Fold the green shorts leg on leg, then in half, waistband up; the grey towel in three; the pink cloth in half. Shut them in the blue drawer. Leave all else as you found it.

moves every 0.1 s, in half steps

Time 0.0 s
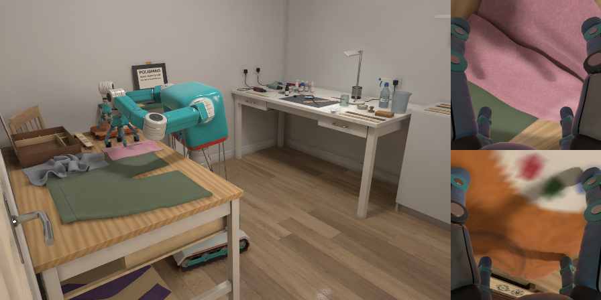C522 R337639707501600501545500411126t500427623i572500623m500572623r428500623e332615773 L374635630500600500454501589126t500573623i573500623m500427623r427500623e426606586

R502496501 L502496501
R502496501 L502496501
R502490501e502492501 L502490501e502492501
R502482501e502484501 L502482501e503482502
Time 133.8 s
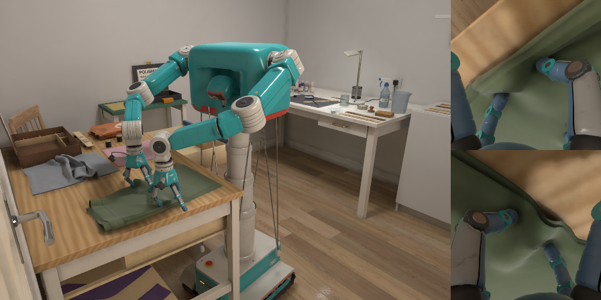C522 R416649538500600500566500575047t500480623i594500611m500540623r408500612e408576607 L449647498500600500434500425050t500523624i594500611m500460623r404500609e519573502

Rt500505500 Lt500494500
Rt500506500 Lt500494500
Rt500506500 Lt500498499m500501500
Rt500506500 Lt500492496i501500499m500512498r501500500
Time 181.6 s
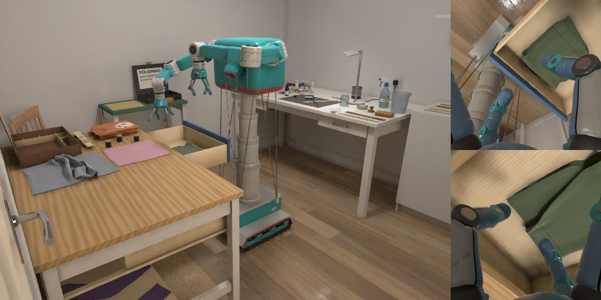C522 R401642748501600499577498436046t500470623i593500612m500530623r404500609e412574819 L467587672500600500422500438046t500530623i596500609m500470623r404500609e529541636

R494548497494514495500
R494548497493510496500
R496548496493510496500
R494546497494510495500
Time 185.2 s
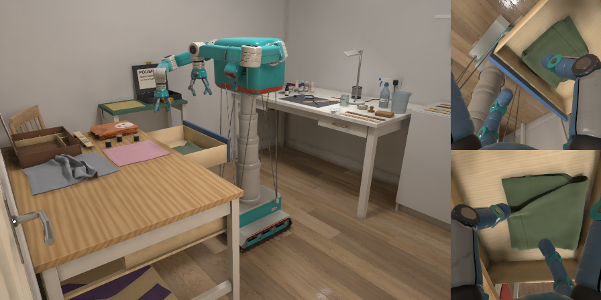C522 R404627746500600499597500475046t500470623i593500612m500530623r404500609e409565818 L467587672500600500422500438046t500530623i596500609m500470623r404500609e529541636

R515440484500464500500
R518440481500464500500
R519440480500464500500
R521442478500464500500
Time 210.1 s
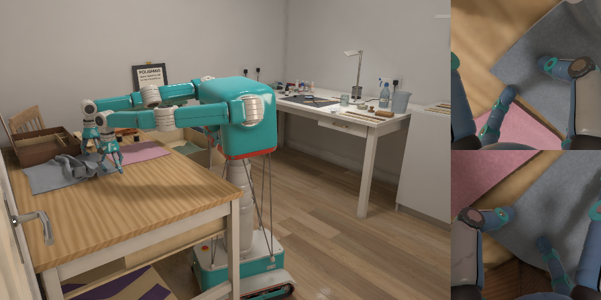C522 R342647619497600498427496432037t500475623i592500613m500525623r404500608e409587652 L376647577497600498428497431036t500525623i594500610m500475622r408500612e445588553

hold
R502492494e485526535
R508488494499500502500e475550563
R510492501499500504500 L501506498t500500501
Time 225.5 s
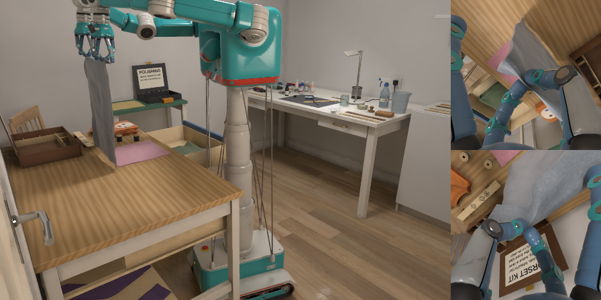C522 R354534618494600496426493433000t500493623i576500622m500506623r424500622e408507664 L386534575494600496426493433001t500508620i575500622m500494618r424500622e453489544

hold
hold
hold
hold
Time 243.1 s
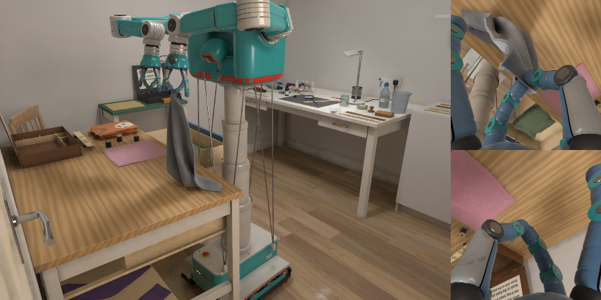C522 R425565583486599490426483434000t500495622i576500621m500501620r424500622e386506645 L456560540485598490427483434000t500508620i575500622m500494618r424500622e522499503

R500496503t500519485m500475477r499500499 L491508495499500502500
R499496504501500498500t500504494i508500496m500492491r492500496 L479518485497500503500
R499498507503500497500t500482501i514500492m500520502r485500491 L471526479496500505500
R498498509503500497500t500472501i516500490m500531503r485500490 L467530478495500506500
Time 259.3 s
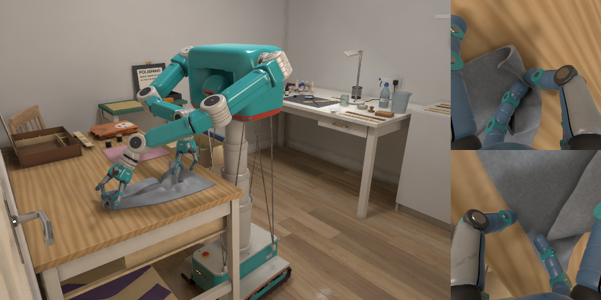C522 R459647570497600502410496543028t500480623i595500610m500521624r405500610e414585625 L398643500448577462444436447000t500508620i575500621m500495618r424500622e493577533

R493502486502500504500t500508497i499500500m500491496r501500500
R494506492t500501500i502500498m500499500r498500498
R495512496t500498501
R496516499i502500498r497500497
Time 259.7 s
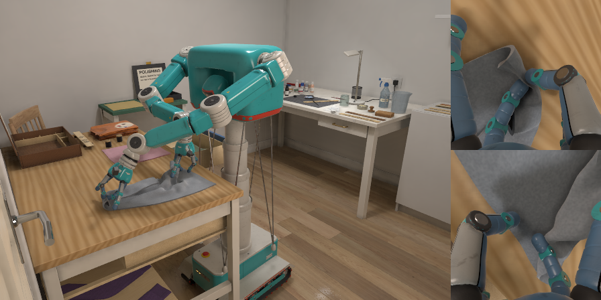C522 R457648569495600503410495543022t500482623i594500611m500518622r407500611e416585624 L398643500448577462444436447000t500508620i575500621m500495618r424500622e493577533

Ri503500497r497500497
R499504502t500497501i503500497r497500497
Ri502500498
Rt500496502
R497504503t500491502m500506501
R486504507t500480501i502500498m500516500
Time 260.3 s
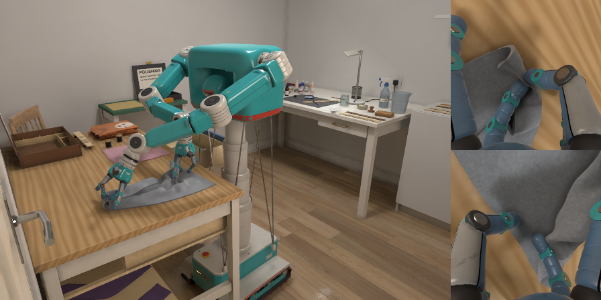C522 R458649568496600502410495543023t500483622i593500612m500519623r407500611e416585624 L398643500448576462444436447000t500508620i575500621m500495618r424500622e493577533

R476502514t500468500i502500498m500528499
R470502517t500458498m500539497
R472502515t500453495i502500498m500545494
R474502515t500452490i502500498m500535496
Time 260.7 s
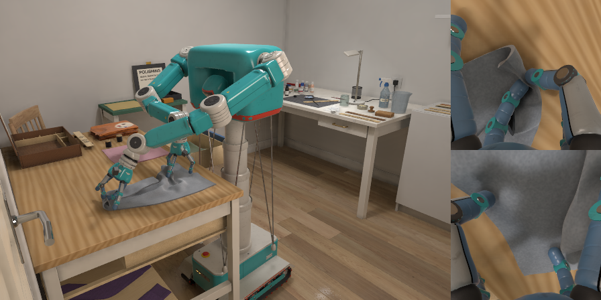C522 R452649571496600502410495543096t500445621i591500613m500554621r407500611e411585628 L397643500448577462444436447000t500508620i575500621m500495618r424500622e493578533

R473500517t500459487m500518501
R473498517t500478492i503500497m500506503e477492515
R474496515t500501503i505500496
R484494510t500516511i506500495m500498502
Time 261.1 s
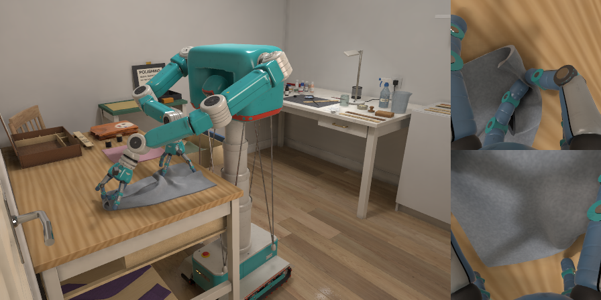C522 R447650574496600502410495543126t500407610i590500614m500574621r407500611e407584631 L398643500448577462444436447000t500508620i575500621m500495618r424500622e493578533

Rt500519511i506500495
Rt500513507i504500496
Rt500510504i502500498
Rt500509503
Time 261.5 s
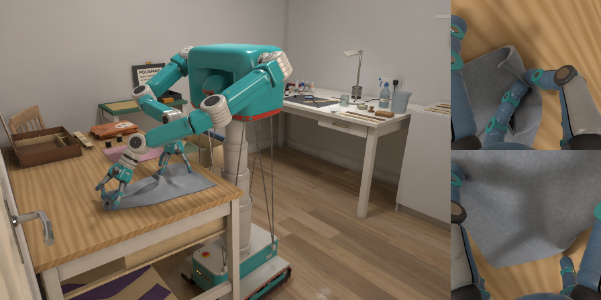C522 R446649574496600502410495543126t500424621i595500610m500572623r407500611e406584632 L398643500448576462444436447000t500508620i575500621m500495618r424500622e493578533

Rt500509503i502500498
Rt500508503
R499502502500500503500
R499496502t500507503 Lt500486490i502500499m500519486r498500499
R497488503500500500500 Lt500502498i510500495m500501497r490500495
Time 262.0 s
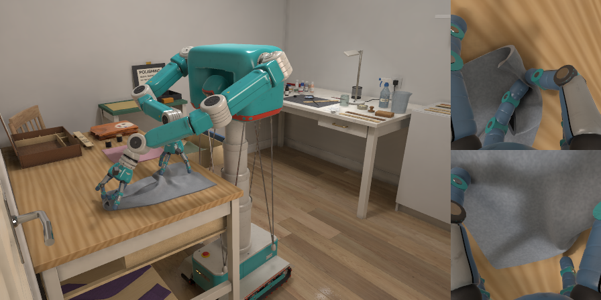C522 R446649574496600502410496543126t500428623i595500610m500572623r407500611e406584632 L398643500448577462444436447000t500508620i575500621m500495618r424500622e493578533

R499480502498500499500 Lt500521503i517500490m500477505r485500491
R502476501498500499500 Lt500526503m500469505r486500491
R502478501500500497500t500497499 Lt500526503i511500493m500468505r490500493
Rt500495498 Lt500513501i506500496m500482502r491500493
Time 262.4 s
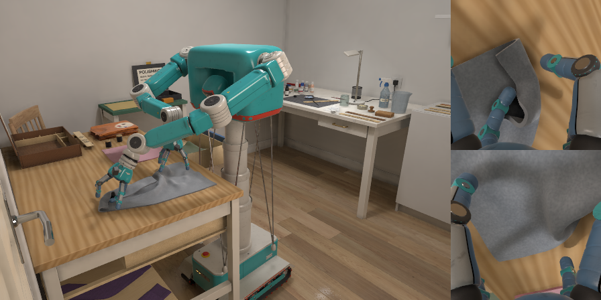C522 R445645574498600501410498543126t500433625i595500610m500572623r406500611e404583633 L398643500448577462444436447049t500532623i592500612m500470623r409500613e493578533

R500496503500500500500t500495498 Li505500496m500493500
R502498501 Lm500497500r497500497
hold
hold
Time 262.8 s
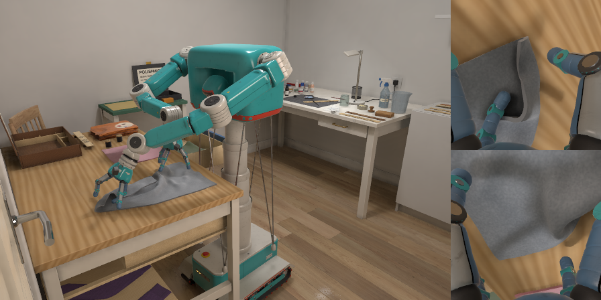C522 R445645574498600501410498543126t500429623i595500610m500572623r406500611e404583633 L397642500448576462444436447059t500537623i595500610m500465623r404500609e493577533

Li502500498m500496501
R500498500
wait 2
Lm500495501
hold
Rt500504500i501500499m500495500 L502494501m500495500
R502494501500498500500t500512500m500487500 L508480506501500498500
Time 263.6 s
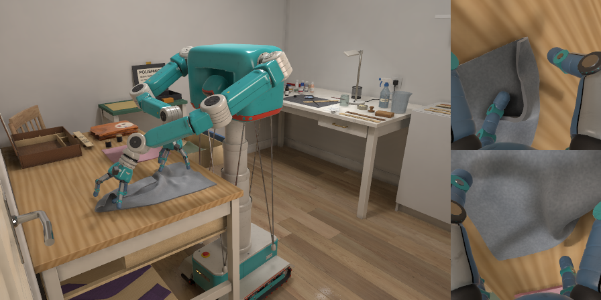C522 R445645574498600501410498543126t500429623i595500610m500571623r406500611e404583633 L398642500448577462444436447060t500537623i595500610m500464623r404500608e493577533

R502492501500496500500t500512500 L515462510m500495500
R502488501498494499500t500510500i502500498m500488500 L522452511503500497500m500498500
R500488503498492499500t500506500m500488500 L528452513504500495500m500502500
R500488503498492499500t500505500m500488500 L536456517506500492500
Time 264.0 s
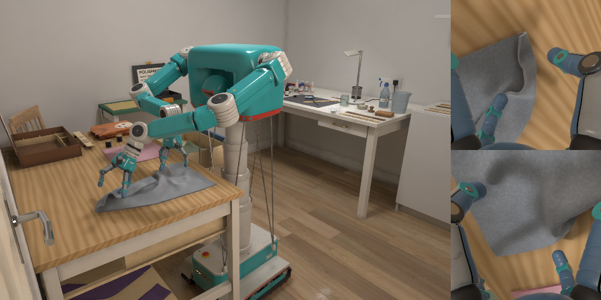C522 R445643575499600500408499539097t500444624i594500611m500554623r406500611e404582633 L403633502450579464442439445063t500537623i595500610m500461623r404500608e499574524

R502490504500490500500t500505500m500488500 L544462519507502488500
R503490503500486500500t500506500m500488500 L556466520509502486500
R502488504501484498500t500507500m500488500 L564466520509502486500m500501500
R502488507501478498500t500508500m500495500 L575470523510502485500
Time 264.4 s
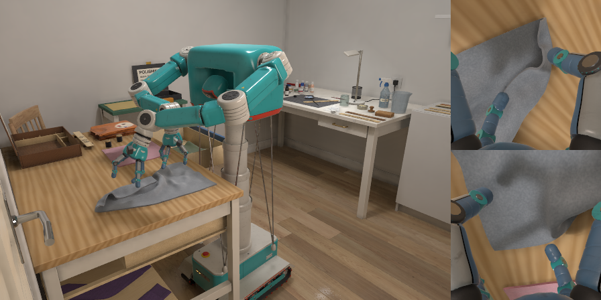C522 R445641575500600501404500528076t500451624i594500611m500540623r406500611e403580633 L415626507458586470436448443061t500537623i595500610m500463623r404500608e507570515

R501488508500470500500t500508500m500495500 L580472525511502483500
R500488510499468502500t500508500 L586474527511502483500
R498488512500468500500m500499500 L588478529512502482500
R499490514500466500500t500506499i501500499m500488498r498500499e486482504 L588484532513502482500
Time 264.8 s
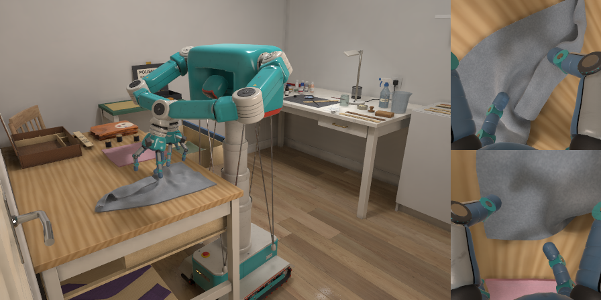C522 R445639577500600500400500505065t500460624i594500611m500538623r406500611e401578634 L434622513468592478430462440061t500537623i595500610m500463623r404500608e519566507

R499492514500466500500t500503500i502500498m500499500r498500498 L583490535511502481500
R498492512500468500500t500506499m500493499 L576496537510502482500
R500494513500468500500t500501500i503500497m500504501 L572502539511502483500
R500496513500468500500r499500499 L569510539511500486500
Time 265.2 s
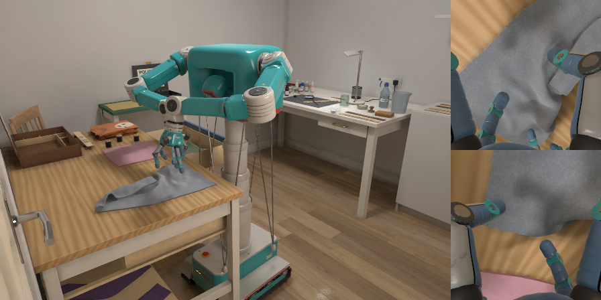C522 R444638580500600500402500480056t500464623i593500611m500533623r404500609e398575635 L450622521480597485425475439061t500537623i595500610m500463623r404500608e528565503

R501498511500468500500t500499500 L566516539511500486500
R501500508500470500500 L565524538510502485500e525504495
R501500508500472500500 L560528537509502486500
R500502510500474500500m500501500 L557530534509502486500
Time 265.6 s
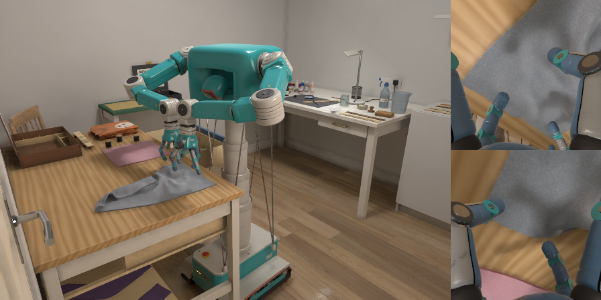C522 R444639582500600500409500459059t500463623i593500611m500536623r404500609e397574636 L463628529489599492423487438061t500537623i595500610m500463623r404500608e534567502

R501502511500474500500 L554532535509502486500
R501504508500476500500 L548534532509502489500
R502504507500480500500 L544532531508502491500
R502504507502482501500 L540530528505500491500
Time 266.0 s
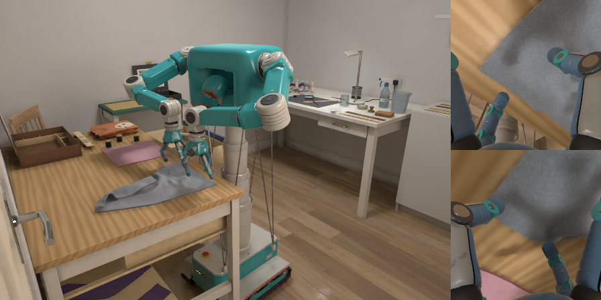C522 R444640583500600500416500446060t500463623i593500611m500536623r404500609e396574637 L473635535496600498421496439061t500537623i595500610m500463623r404500608e538571503

R502502507502484501500 L533526522504500493500
R500500503500490500500 L520514514
L506502505
hold
hold
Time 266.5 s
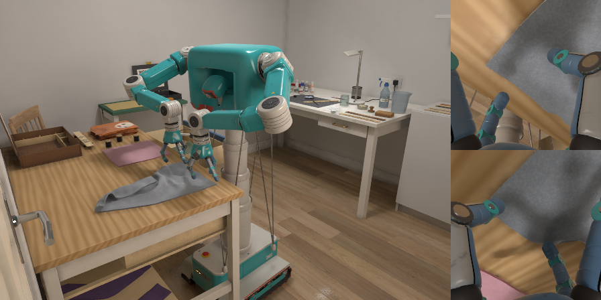C522 R444641584500600500421500439060t500463623i593500611m500536623r404500609e396574637 L477640538500600499421499439061t500537623i595500610m500463623r404500608e539573503

R502506501 L500508500
R499518502 L500518500500502500500
R497526500500502500500 L500526500
R497530500 L498528499500502500500
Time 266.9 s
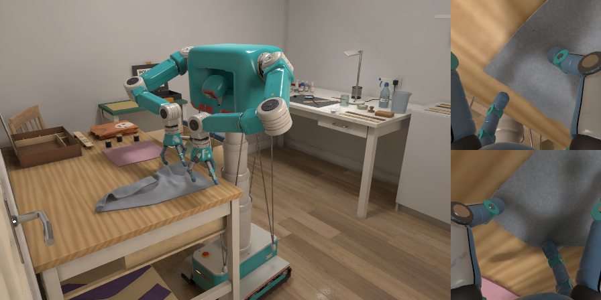C522 R444645584500600500420500440060t500463623i593500611m500536623r404500609e397576637 L477643537500600499421500439061t500537623i595500610m500463623r404500608e539575504

R497528500500502500500 L498526499
R500522500 L498522499500502500500
R500510500
L503502500
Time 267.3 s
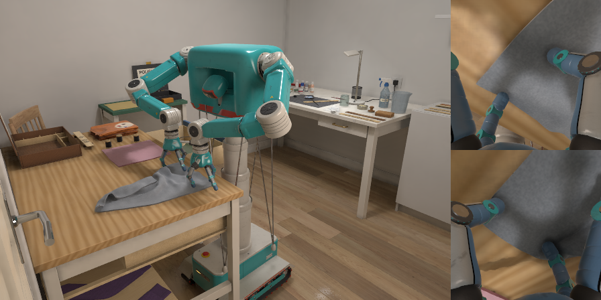C522 R444649583500600500420500440060t500463623i593500611m500536623r404500609e398578637 L477648537500600500420500440061t500537623i595500610m500463623r404500608e539578505

Lt500499500
Rt500500501m500501501
Rt500503501m500497501 Lt500496500m500504500
Rt500504500m500496500 Lt500495500m500505500
Rt500505500 L501502498t500495500
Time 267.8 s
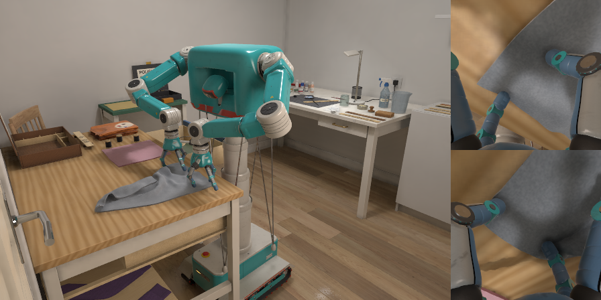C522 R444649583500600500420500440057t500464623i593500611m500535623r404500609e398578637 L477648537500600499420500440056t500534623i595500610m500465623r404500608e539578505

Rt500505500m500495500 Lt500495500m500505500
Rt500505500 Lt500495500i501500499m500505500
Rt500505500 Lt500495500
Rt500505500m500496500 Lt500495500m500504500
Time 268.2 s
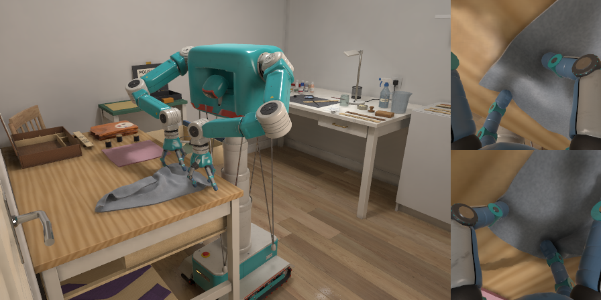C522 R444649583500600500420500440051t500469623i593500611m500532623r404500609e398578637 L476648537500600499420499440048t500530623i594500610m500469623r404500608e539578505

Rt500505500m500496500 Lt500495500m500504500
Lt500495500i502500498m500504500
Rt500504500m500496500 Lt500495500m500504501
Rt500504500 Lt500495500m500504501
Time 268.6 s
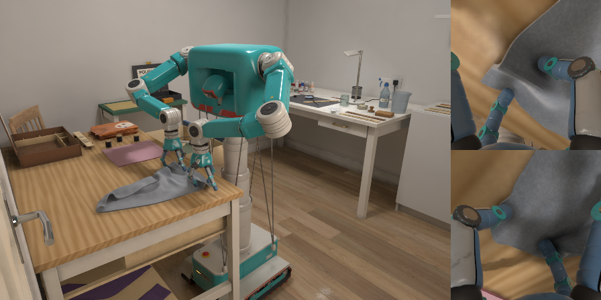C522 R444649583500600500420500440045t500472623i593500611m500530623r404500609e398578637 L476648537500600499420499440040t500526623i594500611m500472623r404500608e539578505

Rt500504500m500496500 Lt500495500m500504500
Rt500504501m500501501 Lt500495500m500505500
Rt500504501 Lt500495500m500505500
Rt500504501 Lt500495500m500505500
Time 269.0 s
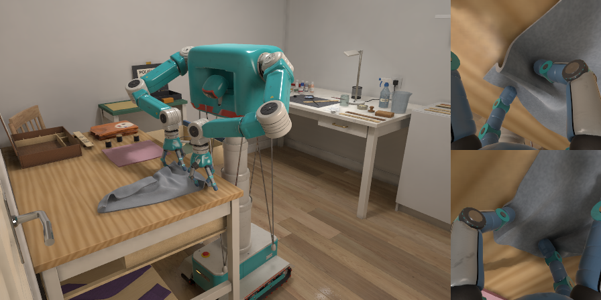C522 R444649583501600500420500440040t500477623i593500611m500530623r404500609e398578637 L476648537500600499420499440029t500520623i594500611m500477623r404500608e539578505

Rt500502499m500496499 Lt500495500m500505500
Rt500505498i501500499m500490498r503500503 Lt500495500m500505500
Rt500508497i498500502m500485496r505500504 Lt500495500m500504500
Rt500507497i495500504r505500504 Lt500495500m500504500
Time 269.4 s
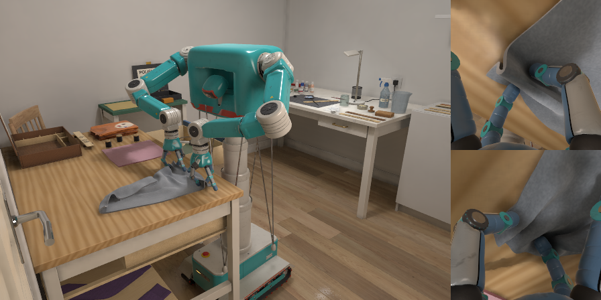C522 R444650583500600500420500440024t500483621i592500613m500520620r407500611e398578637 L476648537500600499420499440019t500514623i594500611m500482623r404500608e539578505

Rt500505498i495500504r505500504 Lt500495500m500504500
Rt500504499i495500504m500495499r505500504 Lt500495500m500504500
Ri496500503r505500504 Lt500495500m500504500
Ri497500502r506500504 Lt500495500m500504500
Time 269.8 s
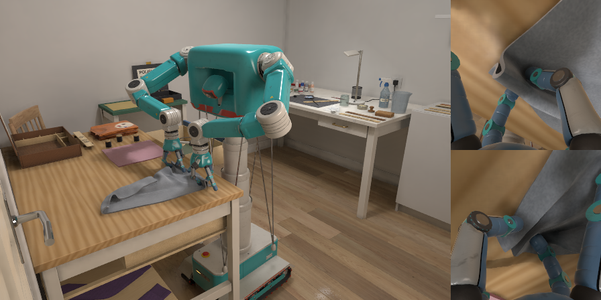C522 R444650583500600500420500440015t500487619i587500616m500515619r412500616e398578638 L476648537500600499420499440008t500508623i594500611m500486623r404500608e539578505

Rt500502500m500496499r506500504 Lt500495500m500504500
Rt500502500r505500503 Lt500496500m500504500
Ri498500501r505500503 Lt500498500m500505500
Rt500503500m500496499 Lt500501500
Ri497500501 Lt500496498m500505498r501500501
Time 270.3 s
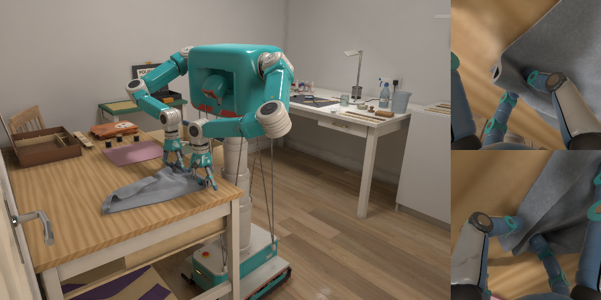C522 R444650584500600500420500440013t500488620i584500618m500514619r418500619e398578638 L476648537500600499420500440005t500505624i594500610m500487624r404500608e539578505

R500498500i497500502r502500501e500494497 Lt500492496i500500499m500510495r503500503
Rt500503499i496500502m500495498 L502502501t500488494i497500503m500513492r505500504
Ri496500502 Lt500489494i495500504r505500504
Rt500504499i498500501r501500501 Li494500504m500513493r505500504
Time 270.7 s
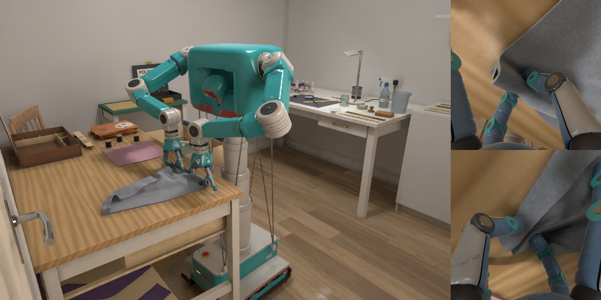C522 R444650583500600500420500440012t500489620i580500620m500514620r421500620e398577637 L476648537500600499420500440003t500504623i591500613m500488623r408500612e539578505

Ri498500501 Li495500504r505500504
Ri497500501r501500500 Li495500504r505500504
Rm500494498r498500499 Li494500504r506500504
Li498500501r506500504
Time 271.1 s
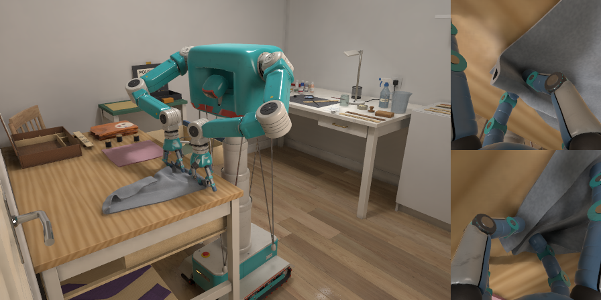C522 R444650583500600500420500440011t500490621i578500621m500514620r421500621e398577637 L476648537500600499420500440003t500504623i585500618m500488623r413500616e539578505

Ri497500501r500500499 Lr506500504
Rt500504498r499500499 Li503500498r505500503
hold
Rr502500501
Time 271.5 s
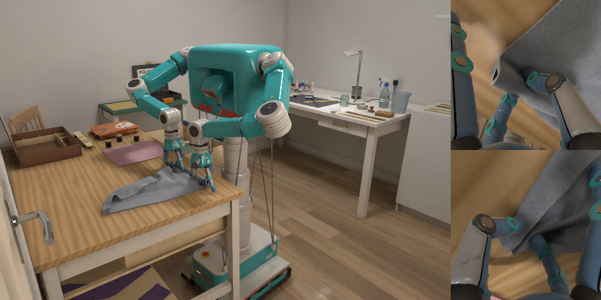C522 R444650583500600500420500440011t500490621i577500621m500513620r419500620e398577637 L476648537500600499420500440003t500504623i582500620m500488623r419500620e539578505

Lr502500501
R500494503t500507497i499500501m500490496r503500501 L503496503t500488493m500517491
R502480501t500510495m500486493 L503482503t500485490m500521487
R500466500m500486492r502500501 L502466501
R501456498t500510495m500485492r502500501 L500456500t500485490r501500500
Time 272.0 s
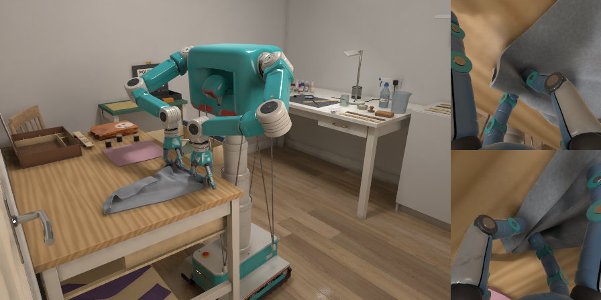C522 R444647583500600500420500440008t500491621i577500621m500512620r423500621e397576637 L477646537500600500420500440002t500504623i582500619m500488623r420500620e539576504

R502460501i499500500 L502460501m500521487
R502476501 L502476501r502500501
Rt500510494m500485491 Lr503500501
Rt500511494
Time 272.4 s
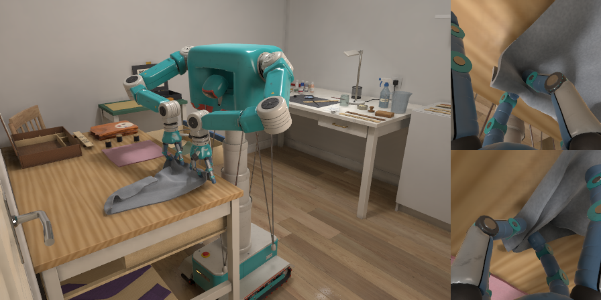C522 R444641583500600500420500440008t500491621i575500622m500512621r424500622e396573637 L477640537500600500420500440002t500504623i582500619m500488623r423500621e539574503

hold
Rm500484491
R502494501 L502492501
R502484501e503500505 L502482501e503492503
R500470500e507496511 L500468500e505482504
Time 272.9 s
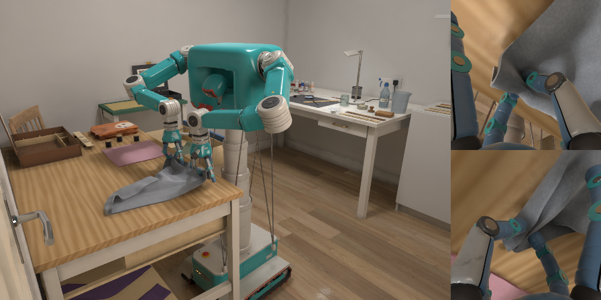C522 R444640583500600500420500440007t500492621i575500622m500512621r424500622e396573637 L477639537500600500420500440002t500504623i582500619m500488623r425500622e539573504

R502458501e507486511 L499458502e506472505
R502448501e507480511 L502450501e505466504
R502442501e505474509 L502442501e506462502
R500446503e505472507 L502444501e504462501
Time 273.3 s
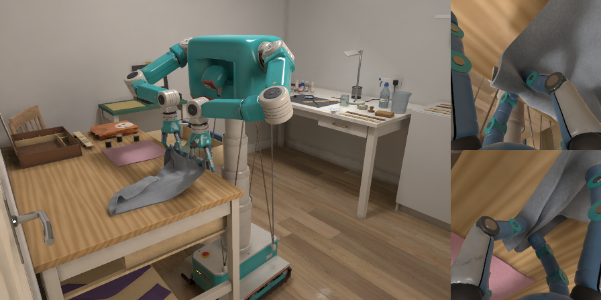C522 R444628583500600500420500440007t500492621i575500622m500512621r424500622e398569639 L476627537500600500420500440002t500504623i583500619m500488623r425500622e540566504

R500456503e505472507 L502454501e503466503
R502456501e506472505 L500456503e503464503
R502454501e506470505 L502456501e503462503
R502456501e506470505 L502456501e503462503
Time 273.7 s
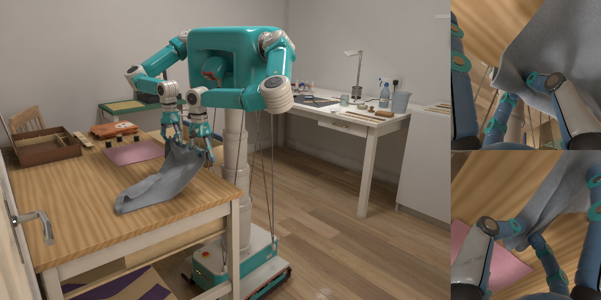C522 R444619583500600500420500440007t500492621i575500622m500512621r424500622e399563641 L477618537500600500420500440002t500504623i583500619m500488623r425500622e541558505

R500454500e506470505 L502454501e503462503
R502452501e506472505 L500450500e503462503
R502454501e506472505 L500454500e503464503
R502456501e509474505 L502456501e503464503
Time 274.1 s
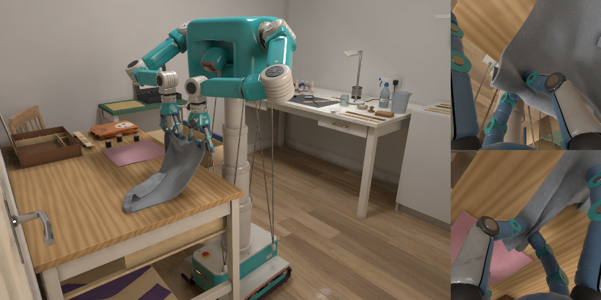C522 R444610583500600500420500440007t500492621i575500622m500512621r424500622e400556642 L476609537500600500420500440002t500504623i583500619m500488623r425500622e541550506

R502458501e509478508 L502458501e503464503
R502466501e512482507 L502466501e503470505
R502480501e512494507 L502480501e503484505
Re509506505
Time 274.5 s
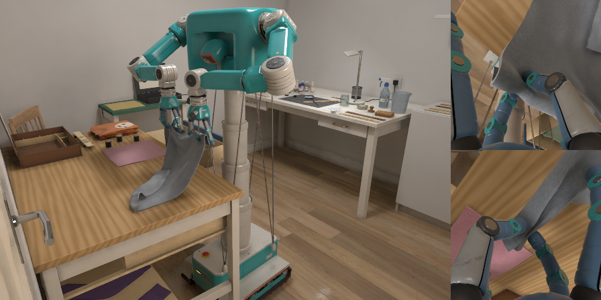C522 R444605583500600500420501440007t500492621i575500622m500512621r424500622e403553643 L477603537500600500420500440002t500504623i583500619m500488623r425500622e542544506

hold
R500494500
hold
hold
hold
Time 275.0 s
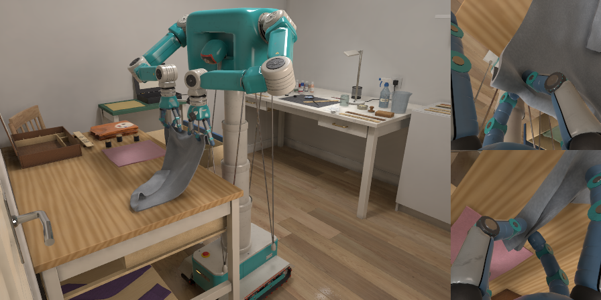C522 R444605583500600500420500440007t500492621i575500622m500512621r424500622e403554643 L477603537500600500420500440002t500504623i583500619m500488623r425500622e542544506

hold
R500478503499500502500 L500476503499500502500
R499458504497500503500 L499456504499498504500
R499442507496498505500 L499444507499498504500
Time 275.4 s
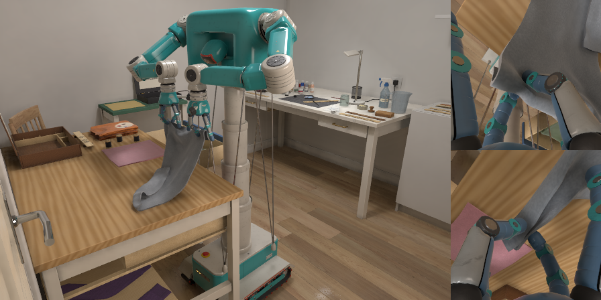C522 R443600584499600499420499440007t500492621i575500622m500512621r424500622e402552643 L476598538498600499420498440002t500504623i583500619m500488623r425500622e542542506

R501436508e481462489 L500438510497498503500
R500430510499498504500e471436481 L500430510497498503500
R500424510498498506500e467422480 L498424512496498505500
R501420511496496505500e473424483 L500422513496496505500
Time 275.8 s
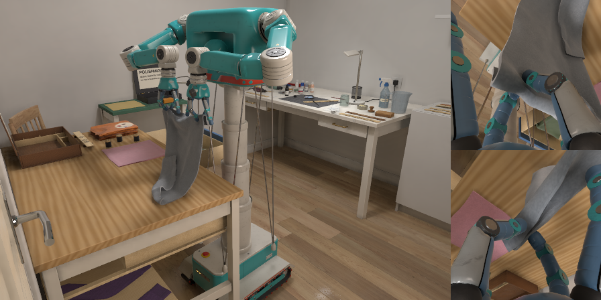C522 R443585585495600497421494439007t500492621i575500622m500512621r424500622e397540640 L476583540495600497421494439002t500504623i583500619m500489623r425500622e540537504

R501416514496496505500e475422487 L500418516496496505500
R502414520498498506500e476412488 L502414517496498505500
R503412521498500506500e479408491 L502414520496500505500e476444488
R506412524496500505500e484402494 L505414522497500503500e476432488
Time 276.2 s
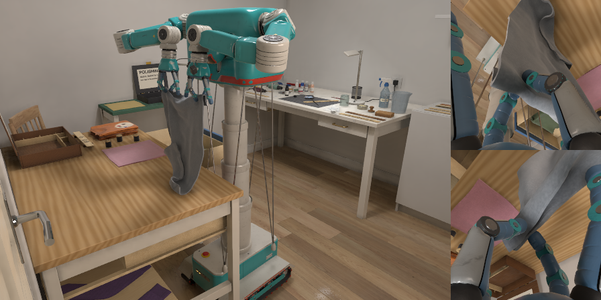C522 R443567589491599494422490438007t500492621i575500622m500512621r424500622e392522638 L476566543491599494423489438002t500504623i583500619m500489623r425500622e536527502

R508412528496500505500m500483490e488414498 L508414528497500503500e476422491
R510414529496500505500e494424501 L510416529496500505500e478420495
R511418530497500503500e497418503 L511420527496500505500e478432498
R513424529499500504500e502420504 L512424526e482436500
